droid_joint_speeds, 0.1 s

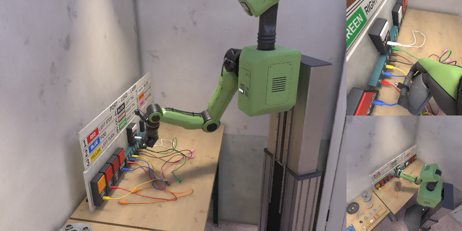R joints 11 19 104 -107 137, 491 -329 143, 56 12 -82, -53 -71 -46, 1, tips 18 35 106, 19 57 108, 7 45 62, -11 43 55. Torso joints 845. Base. Camera 688 1018 877, -24 -89 -39, -96 28 -4

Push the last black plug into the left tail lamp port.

[0.24, -0.45, -0.55, 0.39, -0.25, 1.00, 0.001, 0.017, -0.008, 0.002, -0.009, -0.016, 0.000, 0.000, 0.000, 0.000, 0.000, 0.011, 0.000, 0.000, 0.000, 0.00]
